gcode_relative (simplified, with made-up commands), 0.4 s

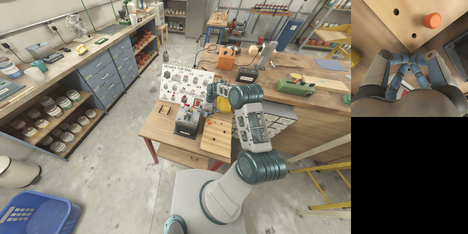R 635 36 4, 0 2 -100, 6 100 2, 13, tips 0 -16 154, 13 0 153, 0 16 155, -17 0 155. Base. Camera 13 175 748, 60 10 -80, 16 -99 0

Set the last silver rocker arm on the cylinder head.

G91 G1 X1.1 Y-2.7 Z0.5 A-0.7 B-0.2 C-0.4 S23.5
M100 (thumb) 0.0 -7.9 2.7
M100 (index) 12.6 0.0 4.7
M100 (middle) 0.0 12.8 4.5
M100 (ring) -11.1 0.0 3.6
